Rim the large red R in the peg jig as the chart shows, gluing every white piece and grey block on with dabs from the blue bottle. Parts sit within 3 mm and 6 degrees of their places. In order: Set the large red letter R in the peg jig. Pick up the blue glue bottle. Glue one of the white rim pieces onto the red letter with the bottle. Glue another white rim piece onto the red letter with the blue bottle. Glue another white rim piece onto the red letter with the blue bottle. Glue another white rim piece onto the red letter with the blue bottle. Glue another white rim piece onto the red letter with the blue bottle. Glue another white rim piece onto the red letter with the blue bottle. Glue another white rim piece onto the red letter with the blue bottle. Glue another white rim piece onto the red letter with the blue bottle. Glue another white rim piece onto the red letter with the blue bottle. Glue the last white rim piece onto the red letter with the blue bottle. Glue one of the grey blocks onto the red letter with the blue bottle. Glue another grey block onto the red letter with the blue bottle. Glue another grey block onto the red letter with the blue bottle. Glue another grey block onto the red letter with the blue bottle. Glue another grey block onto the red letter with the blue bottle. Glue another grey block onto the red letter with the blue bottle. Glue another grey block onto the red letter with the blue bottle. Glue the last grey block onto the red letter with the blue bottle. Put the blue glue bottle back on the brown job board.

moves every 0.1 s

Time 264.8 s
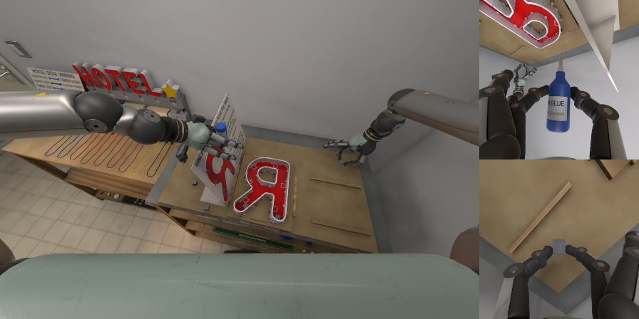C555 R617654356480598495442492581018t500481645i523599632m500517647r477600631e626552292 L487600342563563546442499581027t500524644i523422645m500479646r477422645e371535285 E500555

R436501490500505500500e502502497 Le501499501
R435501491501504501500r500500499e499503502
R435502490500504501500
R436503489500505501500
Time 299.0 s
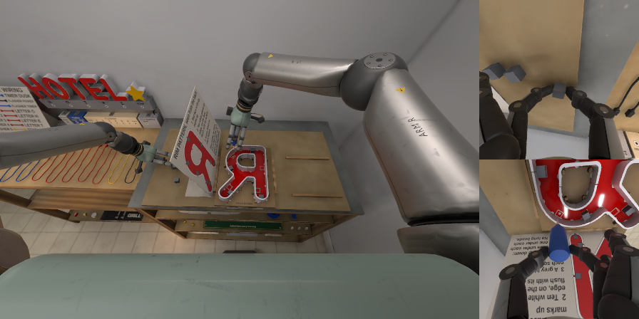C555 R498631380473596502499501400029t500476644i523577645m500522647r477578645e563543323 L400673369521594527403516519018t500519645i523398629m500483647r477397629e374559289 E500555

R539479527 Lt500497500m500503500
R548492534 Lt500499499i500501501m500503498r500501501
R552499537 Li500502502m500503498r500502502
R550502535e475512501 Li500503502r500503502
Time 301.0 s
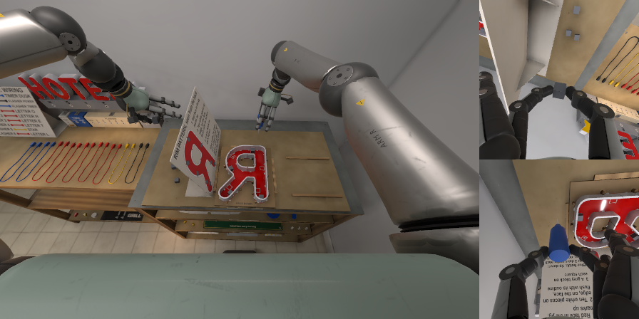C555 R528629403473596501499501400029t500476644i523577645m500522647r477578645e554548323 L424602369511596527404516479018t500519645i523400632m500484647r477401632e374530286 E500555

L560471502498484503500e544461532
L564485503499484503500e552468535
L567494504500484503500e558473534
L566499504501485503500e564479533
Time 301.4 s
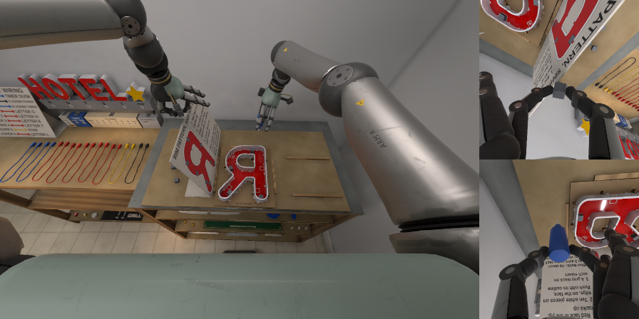C555 R528629403473596501499501400029t500476644i523577645m500522647r477578645e553547322 L451597370499596527411511457018t500519645i523400632m500484647r477401632e395514299 E500555

L565506503501485503500e569484530
L562516502501484503500e570497529
L554529502502484502500e562513527
L546542502503485500500e553526525
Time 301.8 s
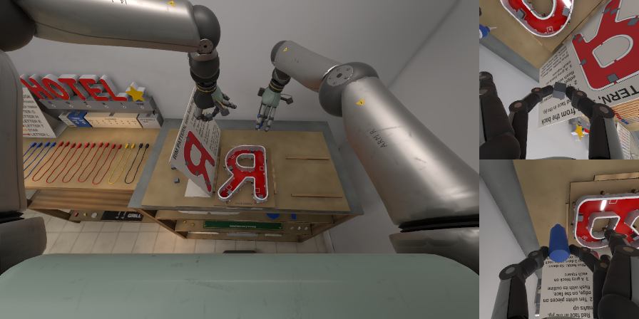C555 R528629403473596501499501400029t500476644i523577645m500522647r477578645e553547322 L476606372489596527423508437018t500519645i523400632m500484647r477401632e423512312 E500555

L535553502503487499500
Rt500508498m500486495 L525559501502488499500
L519560500502489499500
L518561499503489499500
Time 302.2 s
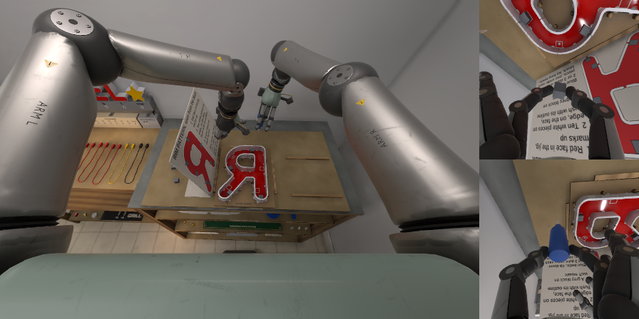C555 R528629403473596501499501400029t500476644i523577645m500522647r477578645e553547322 L488632373485595526436511424018t500519645i523400632m500484647r477401632e439529320 E500555

L518561499503490499500
L518559500502490499500
L515547500502492499500
L510533499502494499500
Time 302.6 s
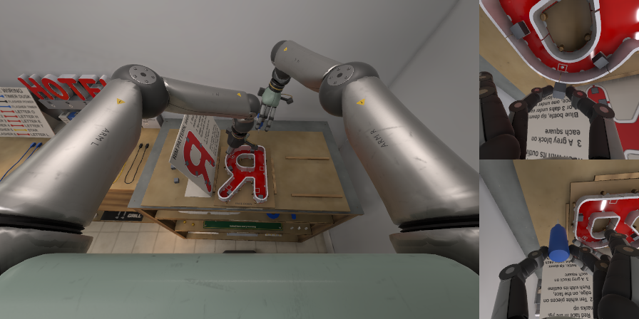C555 R528629403473596501499501400029t500476644i523577645m500522647r477578645e553547322 L495656373482595526448513416018t500519645i523400632m500484647r477401632e451548322 E500555

L505518499
hold
L499500498
hold
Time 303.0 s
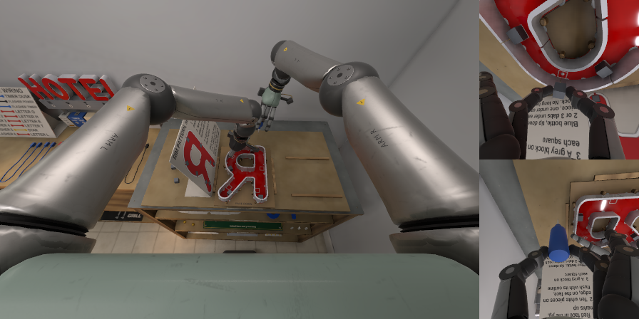C555 R528629403473596501499501400029t500476644i523577645m500522647r477578645e553547322 L496659373482595527449514415018t500519645i523400632m500484647r477401632e454552322 E500555

hold
hold
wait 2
R499499494 L498499498
hold
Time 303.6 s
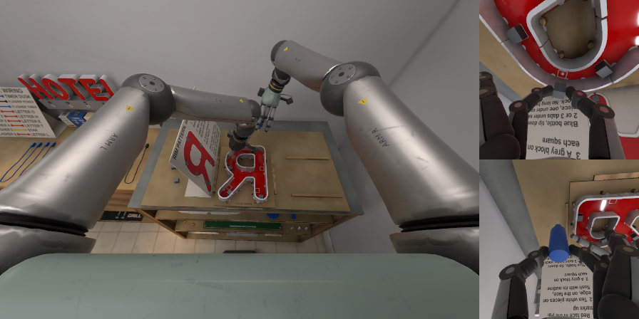C555 R528629402473596501499501400029t500476644i523577645m500522647r477578645e554547322 L495659373482595527449514415018t500519645i523400632m500484647r477401632e453552322 E500555

R500498495
R499498496500499500500
R500499496
L499499499
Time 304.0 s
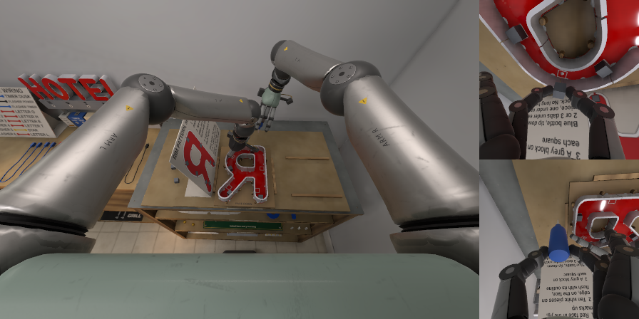C555 R528629402473596501500501400029t500476644i523577645m500522647r477578645e554547322 L495659373482595527449514415018t500519645i523400632m500484647r477401632e453552322 E500555

L499505499500502500500
L499512499499505500500
L497515501499505500500
L496515502
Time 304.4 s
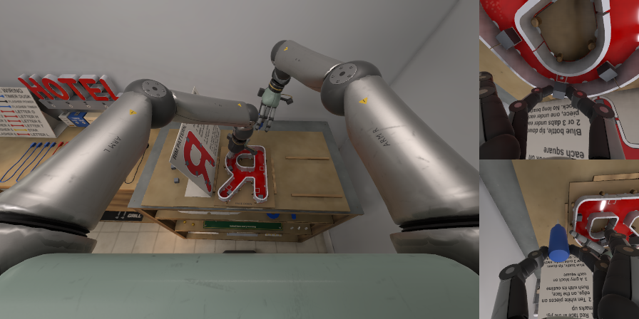C555 R528629402473596501500501400029t500476644i523577645m500522647r477578645e554547322 L495664374483595527444513418018t500519645i523400632m500484647r477401632e453555322 E500555

L497514501e502519499
L498512500e501515498
L498510499
L499507499
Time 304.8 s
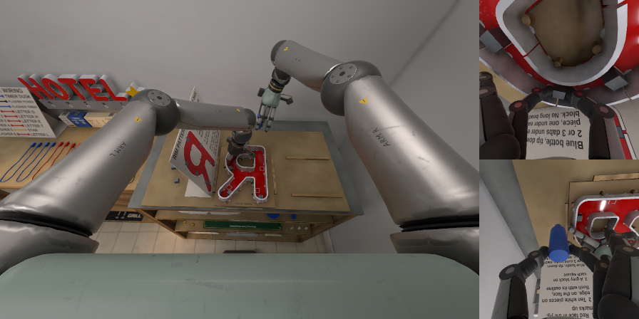C555 R528629402473596501500501400029t500476644i523577645m500522647r477578645e554547322 L494670374483595527444513418018t500519645i523400632m500484647r477401632e453560321 E500555

hold
hold
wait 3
L500500499m500501500
Lt500499500m500501500
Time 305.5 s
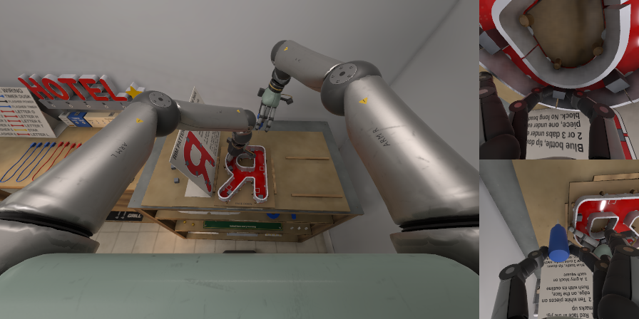C555 R528629402473596501500501400029t500476644i523577645m500522647r477578645e554547322 L494670374483595527444513418018t500519645i523400632m500484647r477401632e454561321 E500555

L499500498t500501500m500499500
hold
Lt500502500m500499500
Lt500502500m500498500
L500498499t500504500m500497500
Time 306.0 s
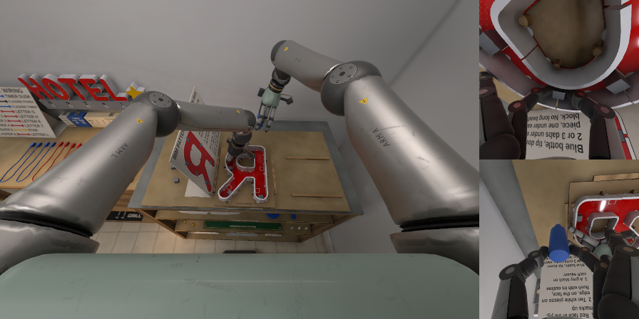C555 R528629402473596501500501400029t500476644i523577645m500522647r477578645e554547322 L494671374483595527444513418021t500520645i523400632m500482647r477401632e454561321 E500555

L500496499t500504500
L500485499t500502500i500499499r500499499
L499473498r500498498
L497461499500499499500t500499500i500498498r500497498
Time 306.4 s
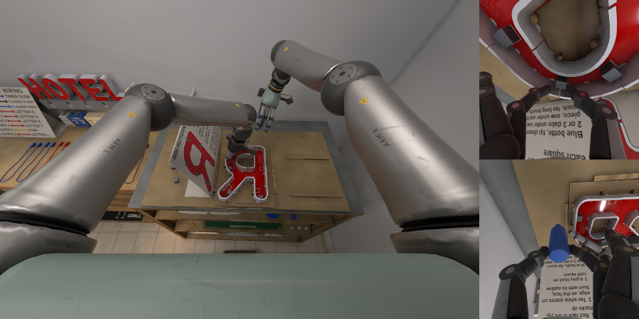C555 R528629402473596501500501400029t500476644i523577645m500522647r477578645e554547322 L494663374484595527444514418026t500523645i523399631m500480647r477400631e452557322 E500555

R500500494500502500500 L495453501499499498500
R501502484499507499500e523491500 L489451506498498496500e481470502
R503502474499512498500 L484453509498497494500i500499499e476471500
R504501465500517499500 L483456511498496493500
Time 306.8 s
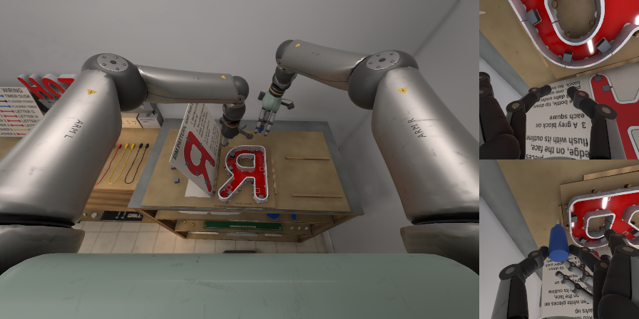C555 R528630395475597504487500401029t500476644i523577645m500522647r477577645e566542322 L489642378490596525448516416025t500522645i523398630m500480647r477398630e442544322 E500555

R503502460499520499500 L484463510497497494500
R502502458499520499500 L483466510497497494500
R501504454499522500500e542504487 L481463511497496493500
R501505447499527500500e543505484 L477457514497496492500r500499499
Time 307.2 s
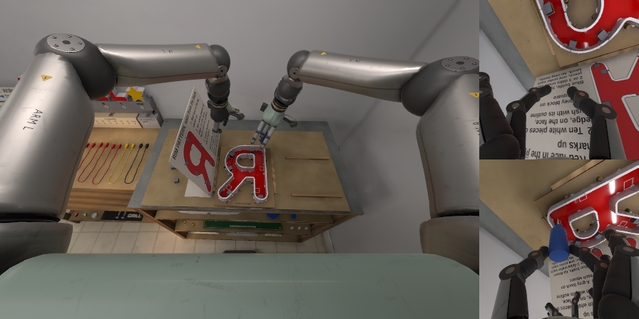C555 R529632377477597511455500411029t500476644i523577645m500522647r477577645e590543316 L482626383498598520454517413025t500522645i523398629m500480647r477398630e431536321 E500555

R501505443499529501500e537511484 L474451516496495491500
R501504450499525501500e528515487 L468448517496494490500e485476492
R501502466499517501500 L464451516496493490500e488476491
R500501483499509501500 L455458514496492491500e488481492
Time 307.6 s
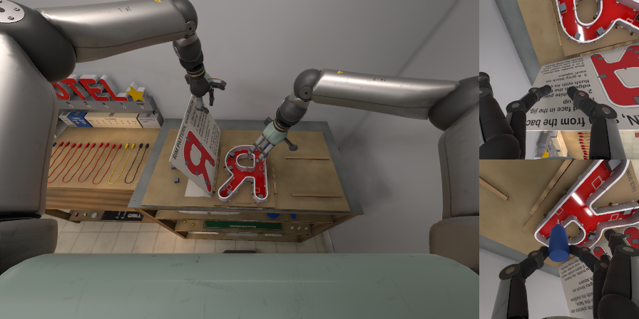C555 R530633359481596518428499430029t500476644i523577645m500522647r477578645e604547311 L468604391511598515465518408025t500522645i523398629m500480647r477397629e422526317 E500555

R499500494 L446466512496491493500e488484492
L438479509497490495500e484491492
L435488504498489497500e482498494
L435497499498489498500e480504494
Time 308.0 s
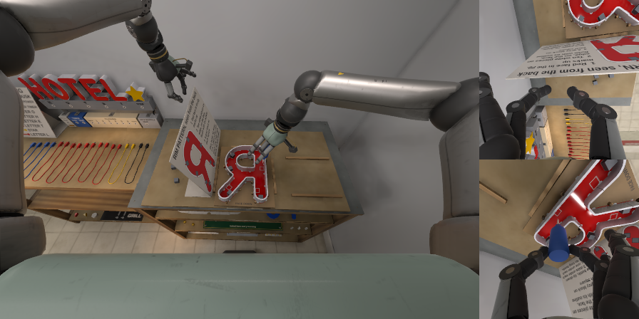C555 R530634359480596518428498431029t500476644i523577645m500522647r477578645e605547310 L442596395516598512481515403025t500522645i523398629m500480647r477397629e414521312 E500555

L438505494498489499500e477508493
L444518484498488499500e465513488
L456531473499489499500e454517481
L476542464500491499500e452522477
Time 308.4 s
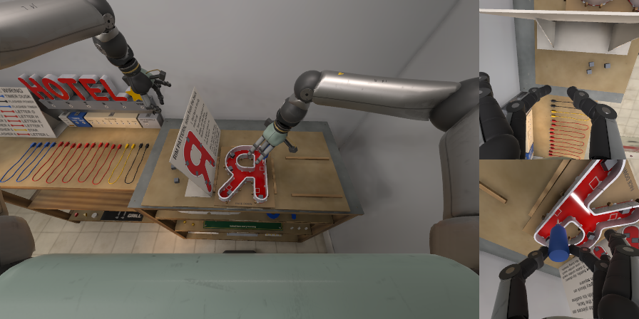C555 R530634359480596518428498431029t500476644i523577645m500522647r477578645e605547310 L419607387516598513498513401025t500522645i523398629m500480647r477397629e397525306 E500555

L493548459501493499500
L504548457501495499500
L509549456501495499500
L510548458501495499500
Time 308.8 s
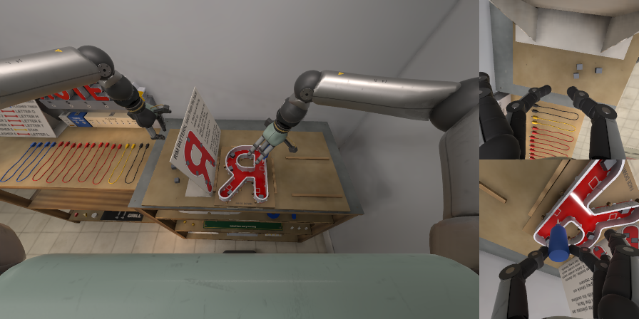C555 R530634359480596518428498431029t500476644i523577645m500522647r477578645e605547310 L421628370516597516506515401025t500522645i523398629m500480647r477397629e379537294 E500555

L509550457500495499500
L509549457500495498500
L508547458501496498500
L508547458501496499500e489520487
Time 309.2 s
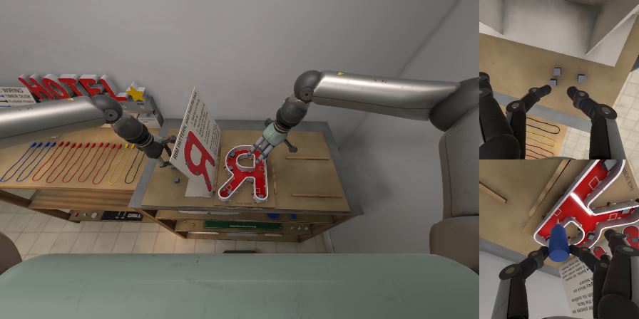C555 R530634359480596518428498431029t500476644i523577645m500522647r477578645e605547310 L424650352516597518514516402025t500522645i523398629m500480647r477397629e371548286 E500555

L508544460501496499500e493516490
L506534469501496499500e496515493
L504522479
L502510490
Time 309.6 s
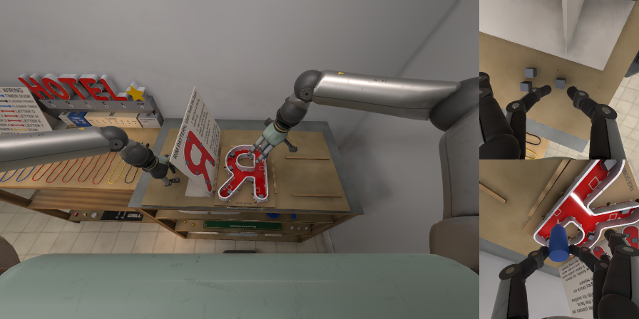C555 R530633359481596518428498431029t500476644i523577645m500522647r477578645e605547311 L426663341516597519518516403025t500522645i523398629m500480647r477397629e368554282 E500555

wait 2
L501499499
hold
R501499499
R501499501 L502499499
hold
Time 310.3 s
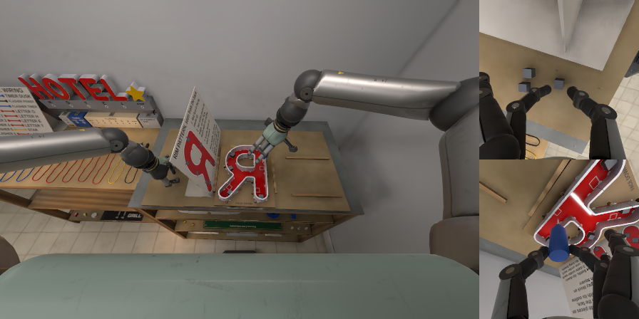C555 R530633359481596518428498431029t500476644i523577645m500522647r477578645e605547311 L426663341517597519518516403025t500522645i523398629m500480647r477397629e368554282 E500555

R501500500
hold
hold
R501509498 L500502501t500501500m500499500
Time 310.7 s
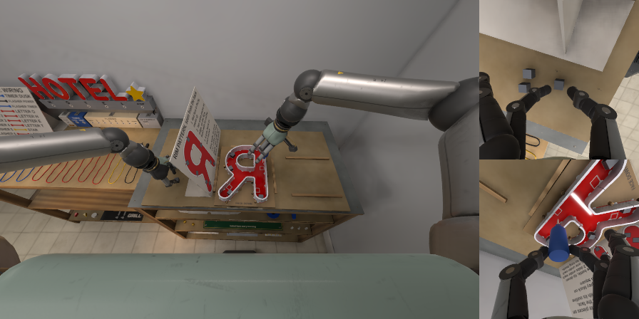C555 R530634360480596518428498431029t500476644i523577645m500522647r477578645e604547311 L426663341517597519518516403025t500522645i523398629m500480647r477397629e368554282 E500555

R501520498 L498506503t500502500m500498500
R501525498 L498511503500501500500
R500522499 L498513503
R500517498 L499514501
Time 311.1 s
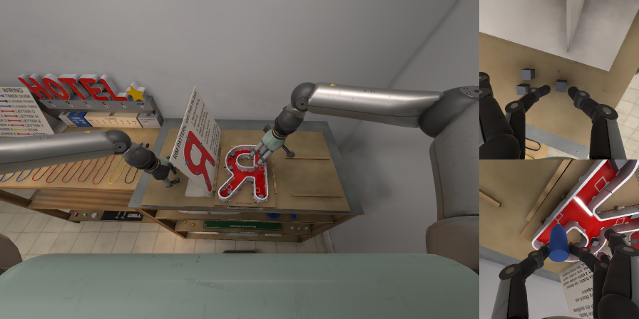C555 R530643359481597517428498431029t500476644i523577645m500522647r477578645e604553311 L425668342517597519517516403028t500524645i523398629m500478647r477397629e369556283 E500555

R501508498 L500513499500500500500
R501493499 L501510498
R501482498 L500507498
R501484499 L501503499
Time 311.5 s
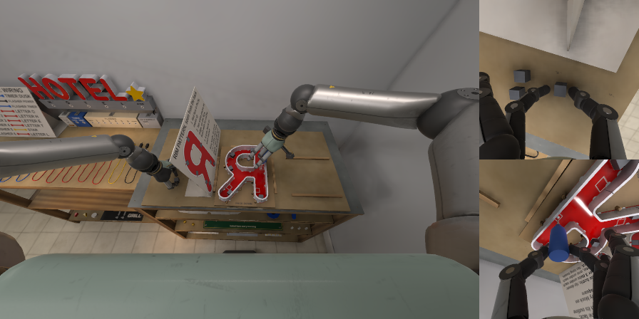C555 R530642359481596518428498431029t500476644i523577645m500522647r477578645e604552311 L425673343517597519517516403029t500524645i523398629m500478647r477397629e370559285 E500555

hold
hold
hold
hold
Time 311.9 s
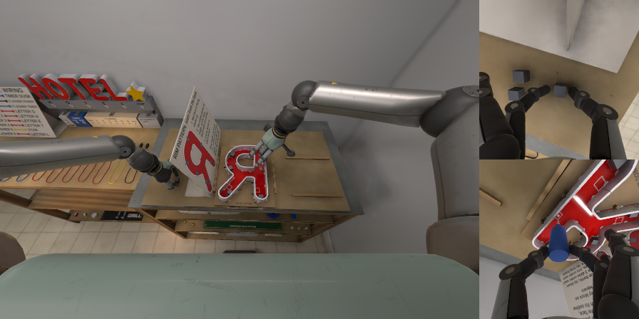C555 R530641360481596518428498431029t500476644i523577645m500522647r477578645e604552311 L425673343517597519517516403029t500524645i523398629m500478647r477397629e370559285 E500555

R501485498 Lt500498500m500503500
R504471496 Lt500495500m500506500
R519468488e518480488 Lt500495500
R538475477 Lt500495500m500506500
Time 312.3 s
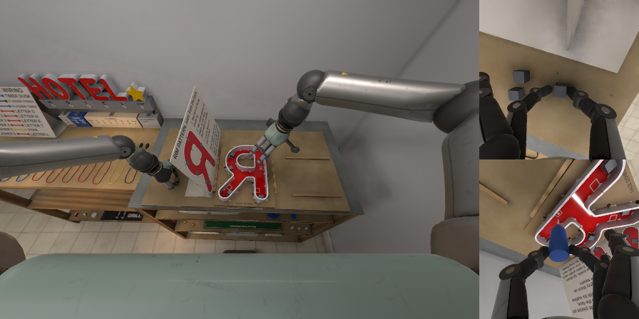C555 R533632357481596518428498431029t500476644i523577645m500522647r477578645e608547308 L426674342517597519517516403021t500521645i523398629m500482647r477397629e371559285 E500555

R551486469 Lt500495500m500506500
R556497467500500500500 Lt500499500m500502499
R546501473 L501499499i500501501m500503498r500502502
R531502481 Lt500499499i500502502r500503502
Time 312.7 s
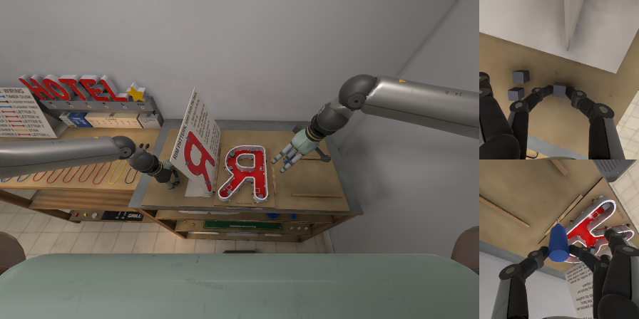C555 R554629345480596518428498431029t500476644i523577645m500522647r477578645e626547292 L425674343517597519517516403018t500519645i523398629m500484647r477397629e370559285 E500555

R514501490 Lm500502499r500503503
R503500497 L499498500i500502502
L499486500
L500473499
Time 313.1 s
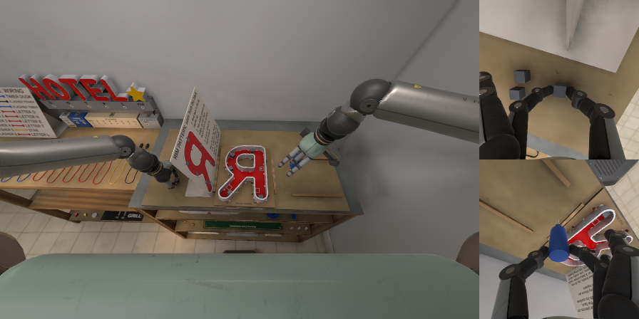C555 R558630342480596518428498431029t500476644i523577645m500522647r477578645e630547288 L425672343517597519517516403018t500519645i523400631m500484646r477400631e370559284 E500555

L501460498
L500451497499500499500e493480491
L497445496497501498500e491478487
L493443494496502496500e492478484
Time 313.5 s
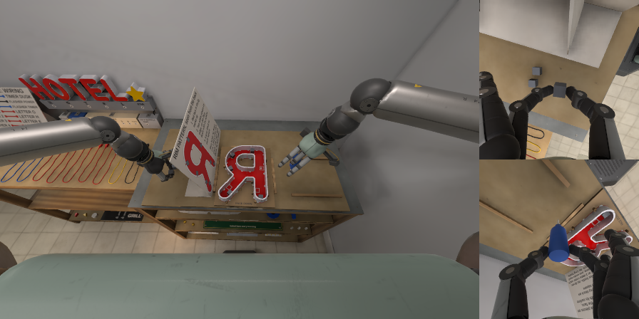C555 R558630342480596518428498431029t500476644i523577645m500522647r477578645e629547288 L424652342518597517517514402018t500519645i523400632m500484646r477400632e365550279 E500555

L490440493494503495500e493480484
Re499498502 L488436492493503494500e494482484
L487435490492503493500e495485486
L489434490492503493500e498482491
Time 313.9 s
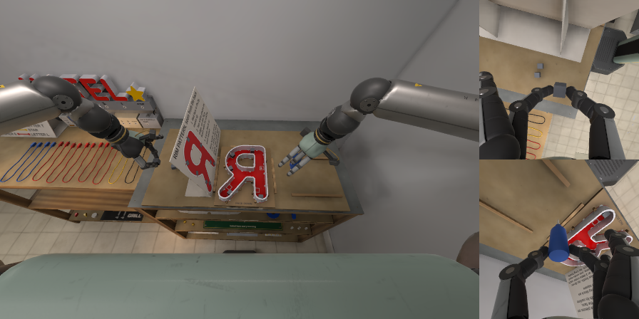C555 R558629342480596518428498431029t500476644i523577645m500522647r477578645e629546288 L420624338527596508513504401018t500519645i523400632m500484646r477400632e362542270 E500555

L497435489492504493500e502479498
L508437490492504493500e505479505
L530449492494504494500e510481515
L550465493497504496500e514482521
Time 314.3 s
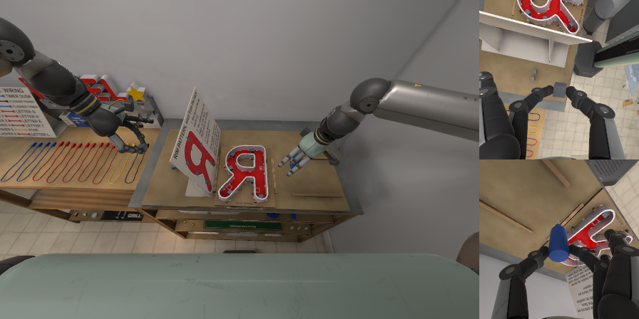C555 R558629343480596518428498431029t500476644i523577645m500522647r477578645e630546288 L424599334537593497508493401018t500519645i523400632m500484646r477400632e363535270 E500555

L563481495499504498500e517484527
L568494497500504499500e521488533
L568505499501503500500e524491536
L567513502503502500500e529495539
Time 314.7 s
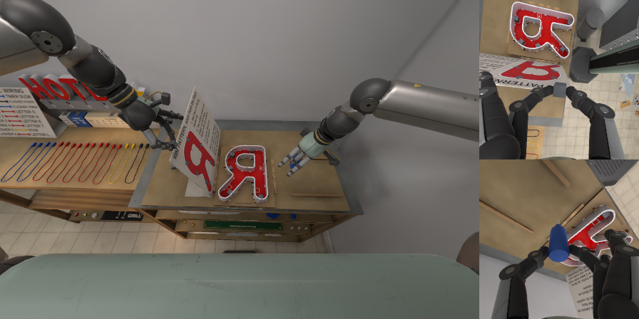C555 R558630342480596518428498431029t500476644i523577645m500522647r477578645e629546288 L452595333537593494502493400018t500519645i523400632m500484646r477400632e372529283 E500555

L563521506504502501500e534499542
L558529510504502501500e538502542
L554537514504501502500e541509542
L549542517505500503500e544514540
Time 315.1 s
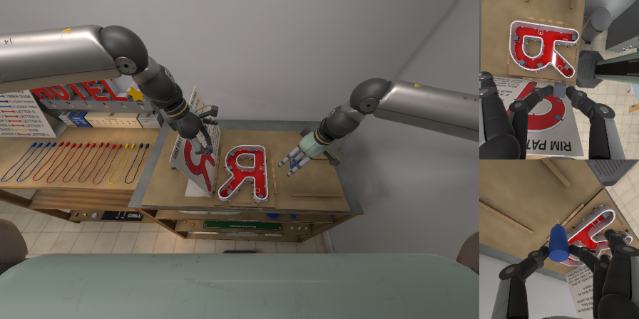C555 R558630342480596518428498431029t500476644i523577645m500522647r477578645e629546288 L478607337534594498499498400018t500519645i523400632m500484646r477400632e388529302 E500555

L546544518506500503500e546517536
L544546518506501503500e551519533
L544547518506501504500
L544547519506500504500
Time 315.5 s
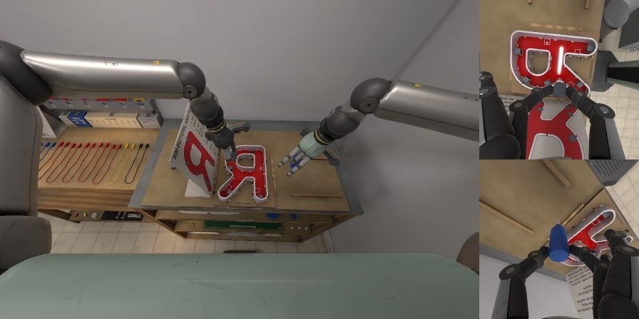C555 R558629342480596518428498431029t500476644i523577645m500522647r477578645e629546288 L498627345529596504498504400018t500519645i523400632m500484646r477400632e410537316 E500555

L544546519506500504500
L543546519506500504500
Re498500502 L543546519506500504500e555547509
L541543518506501503500e549558502
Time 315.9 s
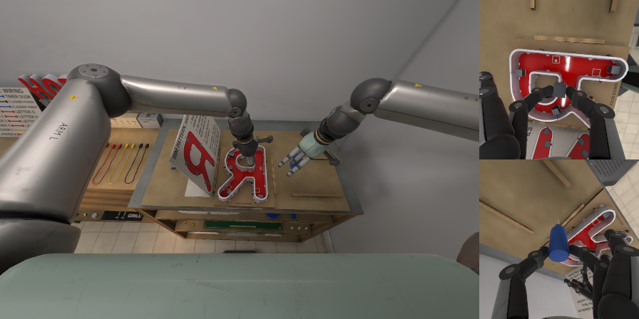C555 R557629342480596518428498431029t500476644i523577645m500522647r477578645e629546288 L518647353523597510497511401018t500519645i523400632m500484646r477400632e434551323 E500555

L530534514505501503500e540546497
L519524510504500502500e531529496
L509513504e516516497
Le506507499
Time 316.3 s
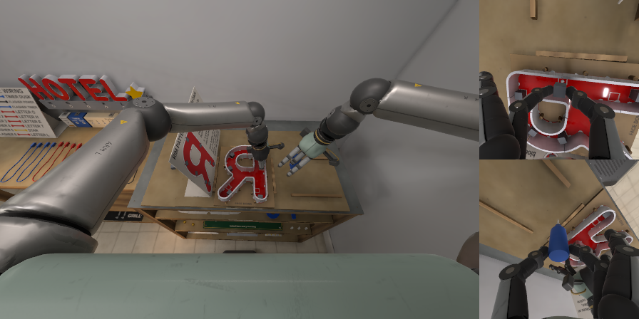C555 R557630342480596518428498431029t500476644i523577645m500522647r477578645e628546288 L528658357521597514496515401018t500519645i523400632m500484646r477400632e447565321 E500555

L497499500
hold
hold
hold
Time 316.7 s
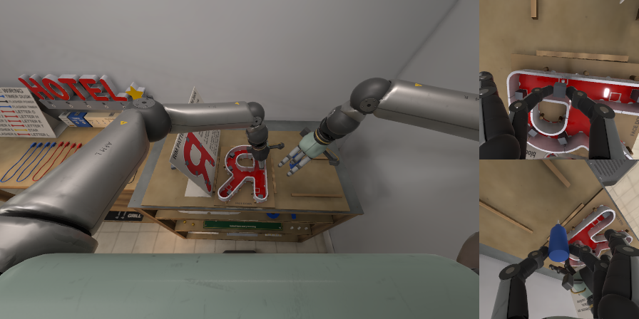C555 R557629342480596518428498431029t500476644i523577645m500522647r477578645e629546288 L528658358521597515496516401018t500519645i523400632m500484646r477400632e447566322 E500555

hold
hold
R498498499 L497499498
R497498499
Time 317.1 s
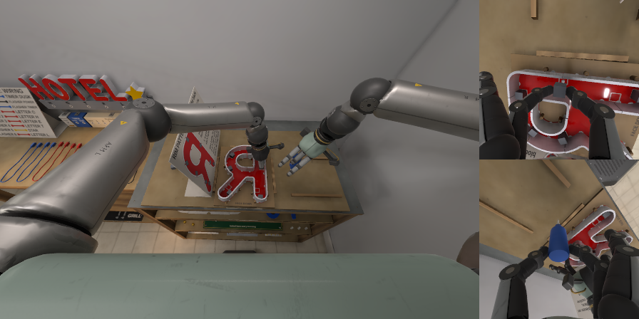C555 R557629342480596518428498431029t500476644i523577645m500522647r477578645e628546288 L528658358521597515496516401018t500519645i523400632m500484646r477400632e446566322 E500555

hold
L499499499
hold
L499500499
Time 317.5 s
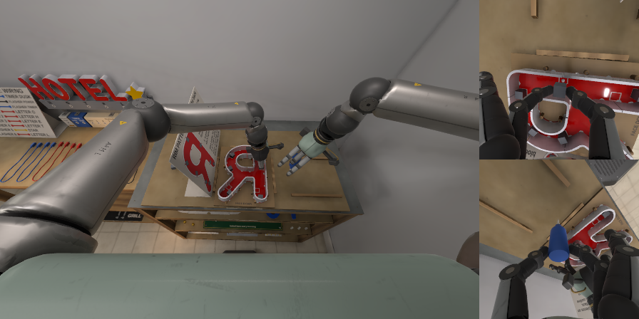C555 R557629342480596518428498431029t500476644i523577645m500522647r477578645e628546288 L528659358521597515496516401018t500519645i523400632m500484646r477400632e446566322 E500555

L498506499499500501500
L498513499498500500500
L500516499
L502515499500500500500
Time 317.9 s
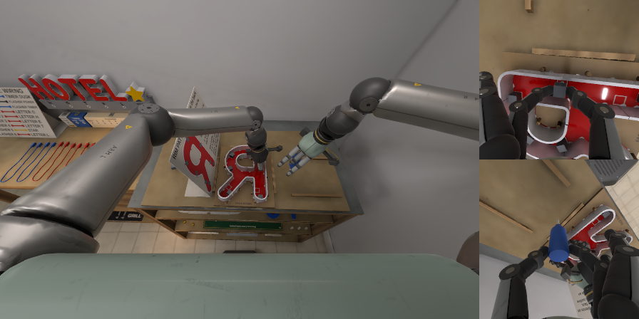C555 R557629342480596518428498431029t500476644i523577645m500522647r477578645e628546288 L528664358521597513496514401018t500519645i523400632m500484646r477400632e448569321 E500555

L503513498
L502512499
L499509499
L499506499
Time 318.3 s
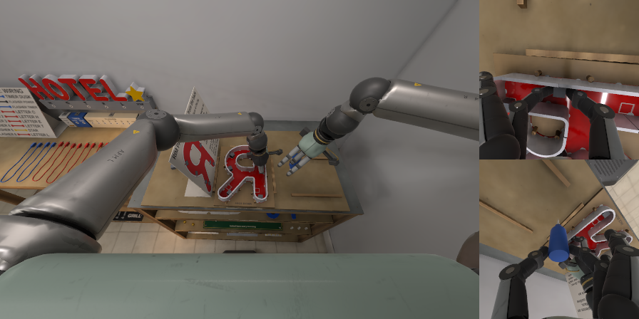C555 R557629342480596518428498431029t500476644i523577645m500522647r477578645e628546288 L529669358520597513496514401018t500519645i523400632m500484646r477400632e450572320 E500555

L499502499
hold
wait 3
L498500499t500499500m500501500
Lt500499500m500501500
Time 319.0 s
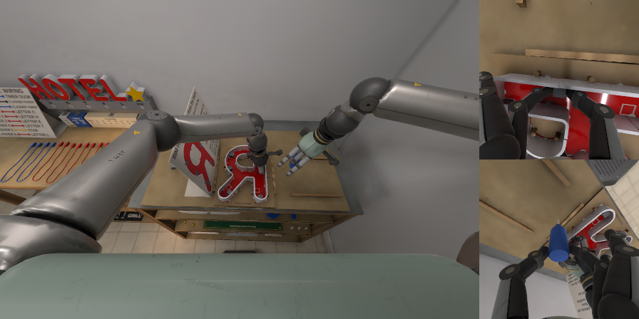C555 R557629342480596518428498431029t500476644i523577645m500522647r477578645e628546288 L529670358521597513496514401018t500519645i523400632m500484647r477400632e450572320 E500555

L499500499t500501500m500499500
hold
Lt500502500m500499500
Lt500502500m500498500
Lt500504500m500498500
R497499498 L499496499
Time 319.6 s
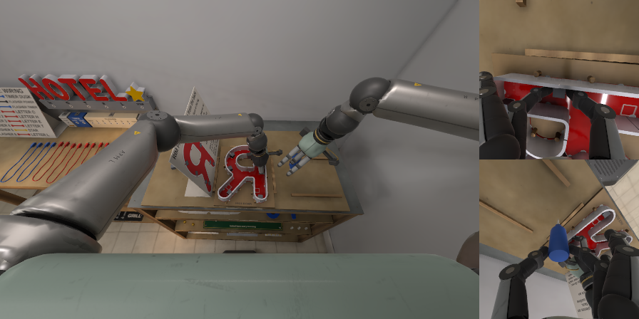C555 R557629342480596518428498431029t500476644i523577645m500522647r477578645e628546288 L529670358520597513496514401021t500521645i523400632m500482647r477400632e450573320 E500555

R488500494 L499485499t500504500
R476502490 L498472499t500501500i500499499m500498500r500499499
R461504484501500499500 L495459499500501500500t500499500i500498498r500498498e493475506
R449506479 L489452500500503501500m500499500
